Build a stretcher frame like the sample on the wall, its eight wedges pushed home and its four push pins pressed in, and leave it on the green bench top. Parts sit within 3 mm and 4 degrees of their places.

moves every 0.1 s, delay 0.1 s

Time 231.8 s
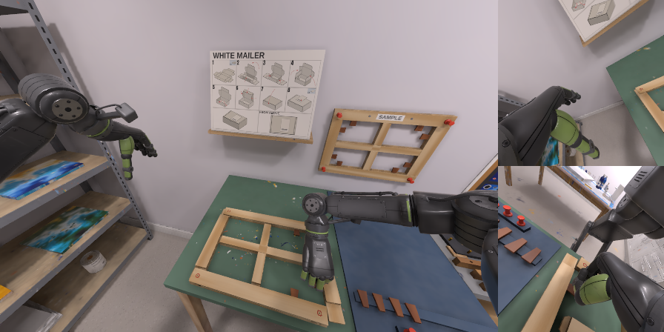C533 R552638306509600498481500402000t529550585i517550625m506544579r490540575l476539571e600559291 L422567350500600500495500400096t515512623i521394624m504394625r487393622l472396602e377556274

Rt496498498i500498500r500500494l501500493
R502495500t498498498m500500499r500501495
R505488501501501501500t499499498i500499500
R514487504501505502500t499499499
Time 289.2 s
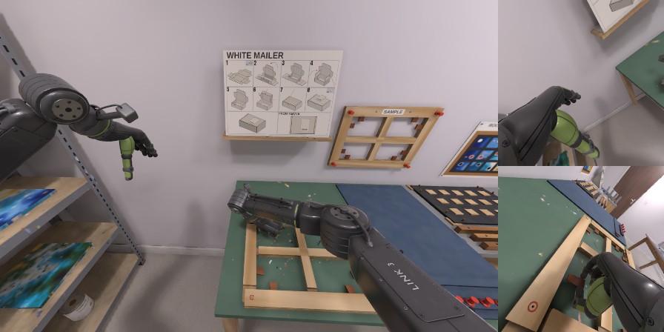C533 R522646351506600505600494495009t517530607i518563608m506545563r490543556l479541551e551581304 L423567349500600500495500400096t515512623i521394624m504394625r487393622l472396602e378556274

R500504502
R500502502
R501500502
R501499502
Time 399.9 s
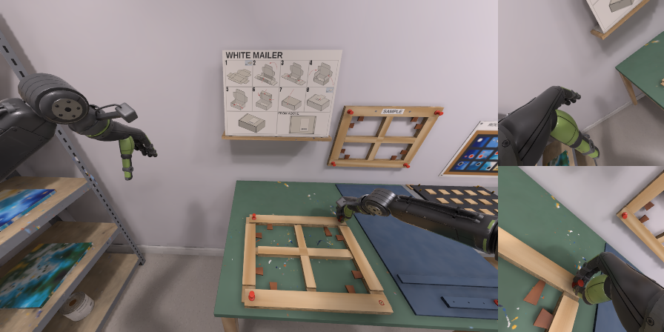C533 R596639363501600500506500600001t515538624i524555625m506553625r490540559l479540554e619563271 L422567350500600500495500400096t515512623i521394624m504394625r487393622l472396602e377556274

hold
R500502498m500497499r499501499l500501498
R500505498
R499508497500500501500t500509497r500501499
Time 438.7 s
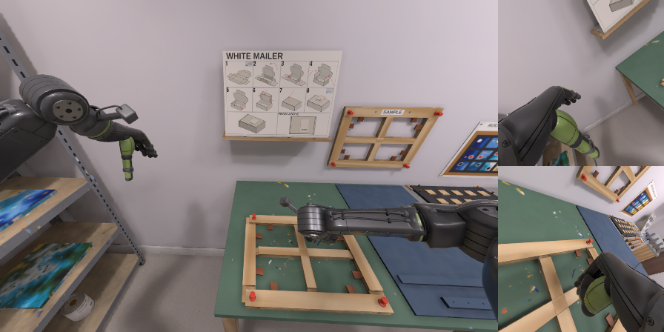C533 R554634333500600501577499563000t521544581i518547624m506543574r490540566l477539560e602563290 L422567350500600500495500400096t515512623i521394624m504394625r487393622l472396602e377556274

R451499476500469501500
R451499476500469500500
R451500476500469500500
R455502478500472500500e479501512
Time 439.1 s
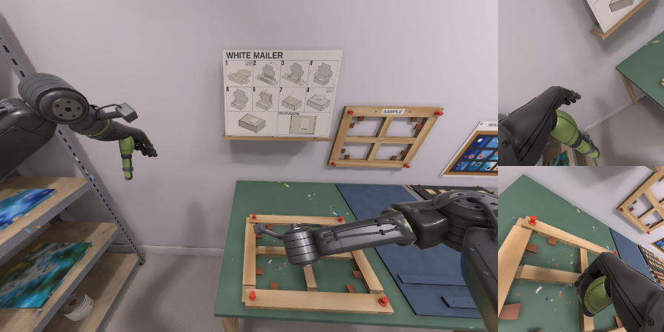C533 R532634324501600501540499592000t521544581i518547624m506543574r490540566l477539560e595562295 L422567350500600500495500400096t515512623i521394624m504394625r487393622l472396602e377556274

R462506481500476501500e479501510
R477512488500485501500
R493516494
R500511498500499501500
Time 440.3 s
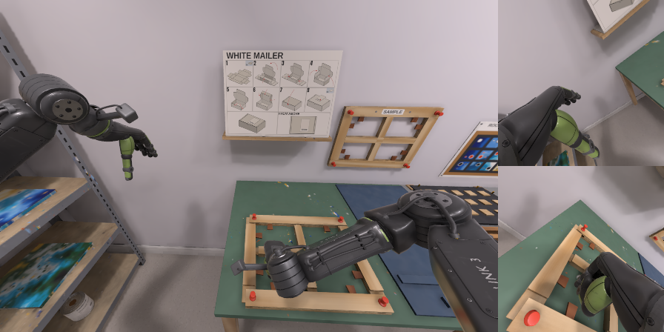C533 R516640316500600501505499600000t521544581i518547624m506543574r490540566l477539560e586566300 L422567350500600500495500400096t515512623i521394624m504394625r487393622l472396602e377556274

R501483521e501484500
R501492538
R500497549499500500500
R500499551
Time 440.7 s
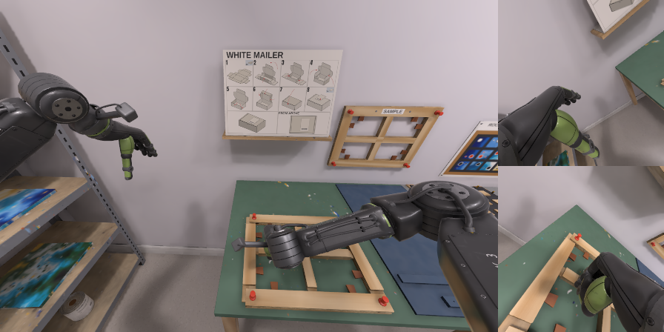C533 R516634328500600501505499600000t521544581i518547624m506543574r490540566l477539560e587561299 L422567350500600500495500400096t515512623i521394624m504394625r487393622l472396602e377556275

R500502547500500500500e491499504
R501505541e489501505
R501511524
R501516507
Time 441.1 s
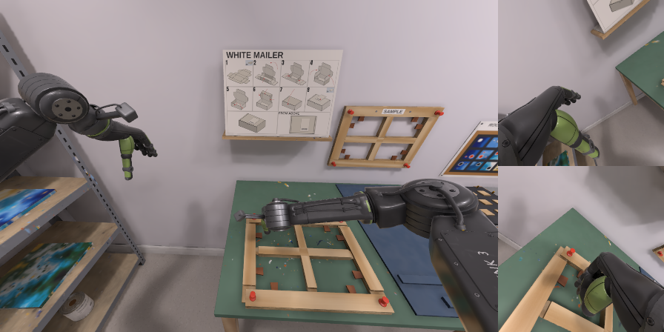C533 R516636348500600500506500600000t521544581i518547624m506543574r490540566l477539560e584560300 L422567349500600500495500400096t515512623i521394624m504394625r487393622l472396602e377556274

R501511500
hold
hold
hold
hold
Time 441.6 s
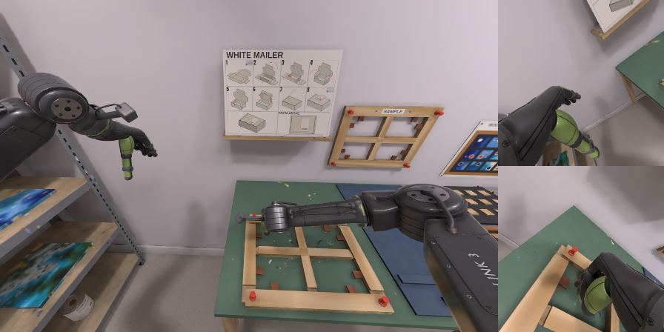C533 R516640349500600501506499600000t521544581i518547624m506543574r490540566l477539560e583564301 L422567349500600500495500400096t515512623i521394624m504394625r487393622l472396602e377556274

R501505498
R501511498
R501513498
R500511498501500500500
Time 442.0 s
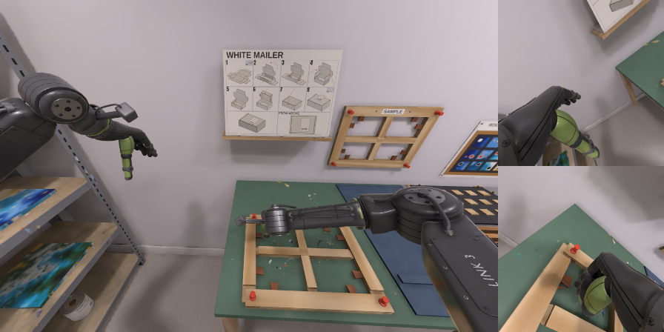C533 R516643348500600501505499600000t521544581i518547624m506543574r490540566l477539560e583565301 L422567349500600500495500400096t515512623i521394624m504394625r487393622l472396602e377556274

R498506499
R497502499
R497499499
R498497499
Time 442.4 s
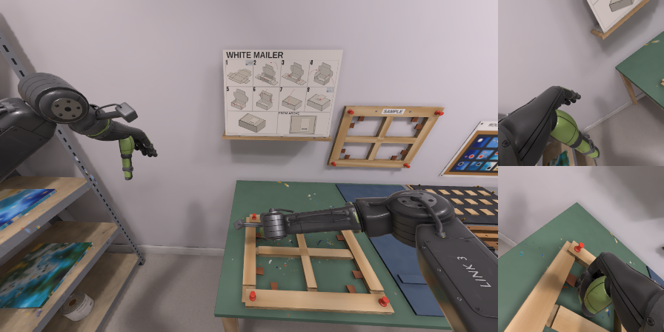C533 R515646348501600501505499600000t521544581i518547624m506543574r490540566l477539560e581568301 L422567349500600500495500400096t515512623i521394624m504394625r487393622l472396602e377556274

hold
R501497499
R502494499
R503489499e502490500
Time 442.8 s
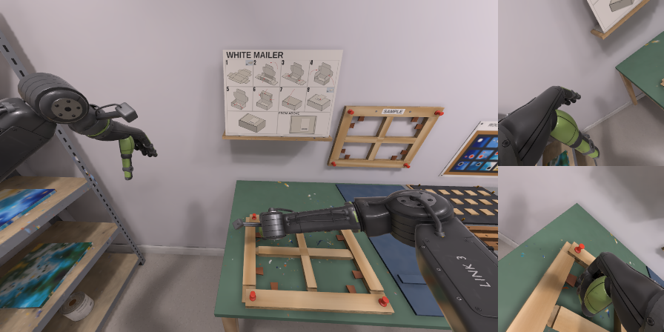C533 R515645348500600501505499600000t521544581i518547624m506543574r490540566l477539560e581568301 L422567349500600500495500400096t515512623i521394624m504394625r487393622l472396602e377556274

R503486499
R502485499
R501491499
hold
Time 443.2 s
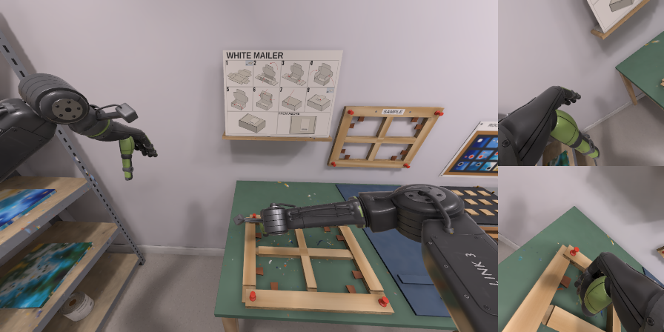C533 R515640348500600501506498600000t521544581i518547624m506543574r490540566l477539560e582564301 L422567349500600500495500400096t515512623i521394624m504394625r487393622l472396602e377556274

hold
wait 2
R501492499
R501485499
R501483499
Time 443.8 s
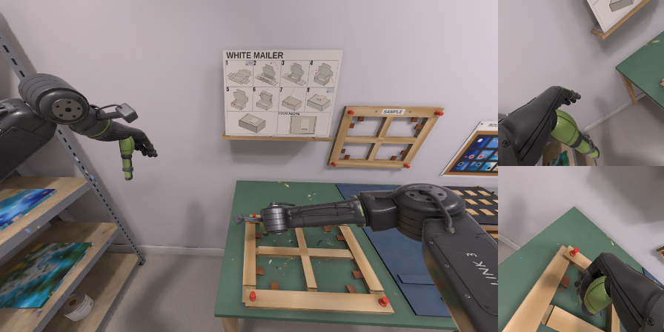C533 R515639348500600501505499600000t521544581i518547624m506543574r490540566l477539560e582563301 L422567349500600500495500400096t515512623i521394624m504394625r487393622l472396602e377556274

R501486499
R501491499
hold
R501499499
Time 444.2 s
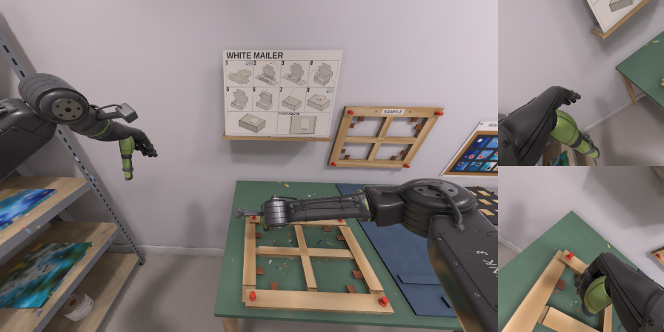C533 R515633348500600502505498600000t521544581i518547624m506543574r490540566l477539560e583560301 L422567349500600500495500400096t515512623i521394624m504394625r487393622l472396602e377556274

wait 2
Rt499500507i498509502
Rt498492528i497528505
Rt495469542i497546502l501500500
Rt495447534i499550498
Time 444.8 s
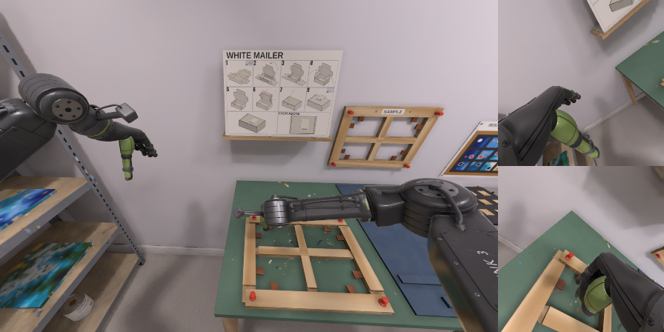C533 R515633348500600501505499600000t520542598i516562628m506543574r490540566l478539560e583560301 L422567349500600500495500400096t515512623i521394624m504394625r487393622l472396602e377556274

Rt496456517i500535495
Rt499472501
Rt499489498
Rt500494498
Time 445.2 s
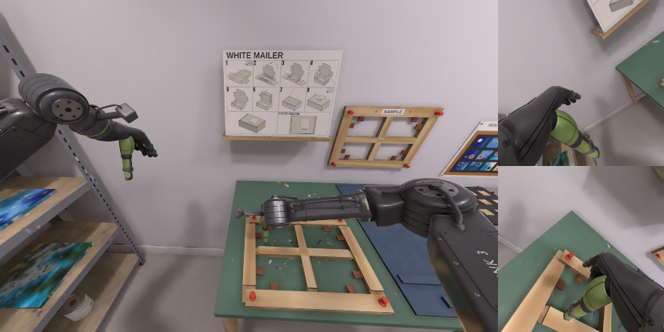C533 R515633348500600501505499600067t515492624i515605624m506543574r490540566l478539560e583560301 L422567349500600500495500400096t515512623i521394624m504394625r487393622l472396602e377556274

Rt500497499
R501499497500499500500t500506501i500494501
R505499490500493500500t500515502i500489502
R511499481500486500500t500515501i500487501
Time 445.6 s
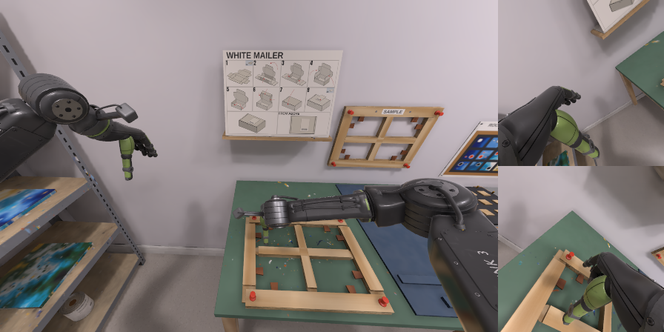C533 R515633347501600501503499600067t515490623i515601625m506543574r490540566l478539560e584560301 L422567349500600500495500400096t515512623i521394624m504394625r487393622l472396602e377556274

R517498471500479500500i500487494e532491484
R520498463500474500500i500489490
R521498459500471501500i501488483
R521499459499470500500t500499497i501490487
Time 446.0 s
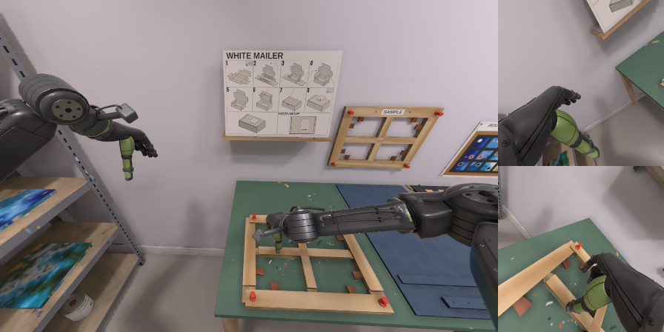C533 R522633334501600501470499596043t515505626i515584618m506543574r490540566l478539560e597558294 L422567349500600500495500400096t515512623i521394624m504394625r487393622l472396602e377556274

R521499461499471500500t500504494i501490493e534487470
R519500464499473500500t501511485i501490498
R517499467500476500500t501511484i501495500
R515499470500478500500t500509488i500496500e521495475
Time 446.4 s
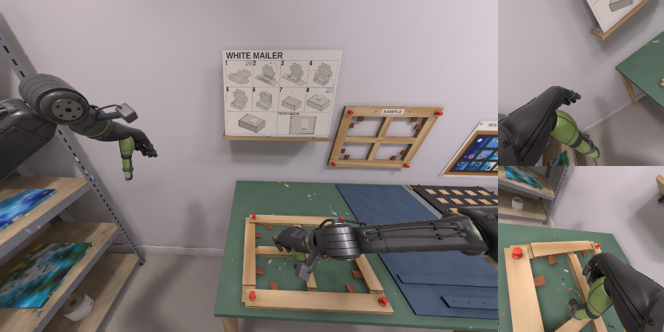C533 R530633318500600501434499575029t516513615i517570608m506543574r490540566l478539560e612553281 L422567350500600500495500400096t515512623i521394624m504394625r487393622l472396602e377556274

R514499473499480500500t500508494i500498500e518498477
R513500475499481500500t501508499i500499500e515500479
R511499479500484500500t500501499i501497499m500500499r500500499l501500499e512499482
R509499482500487500500t500499500i500499500m500500501r500501500l501500500e509502485
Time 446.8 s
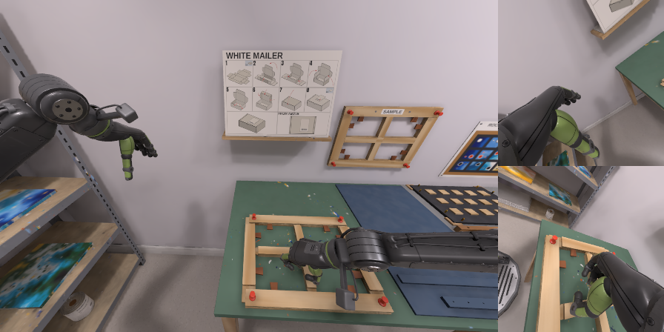C533 R536633307500600501415499553018t517523607i517568608m506543574r490540566l478539560e620552270 L422567350500600500495500400096t515512623i521394624m504394625r487393622l472396602e377556275

R508499483500488500500t500503499m500500501r500501500e508504486
R508500484500488500500m500500501r500500501e507505487
R509500484500488500500t501503500e507507486
R509500483500487500500t500501500i500497499m500500499r500500499l500500499e509508484
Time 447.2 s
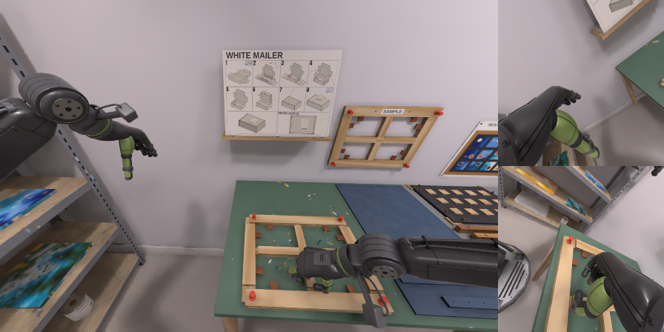C533 R539633300500600501407499537015t517525606i517567608m506543575r490540566l479539560e624553264 L422567350500600500495500400096t515512623i521394624m504394625r487393622l472396602e377556275

R510501481500486499500t500501500i500501500r500500499l500500499e508510484
R511502479500484499500t500501500i500501500l500501500e509511482
R510505479500485500500r500500501l500500501e506514484
R508508483500487500500m500500501e506512489
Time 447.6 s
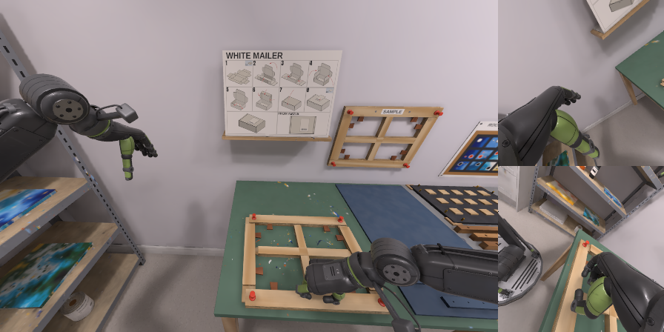C533 R544634292500600501401500516014t517526606i517568608m506543574r490540565l479539559e628558256 L422567350500600500495500400096t515512623i521394624m504394625r487393622l472396602e377556275

R506513488500491500500
R503517494500496500500
R501519497
R500517499500499500500
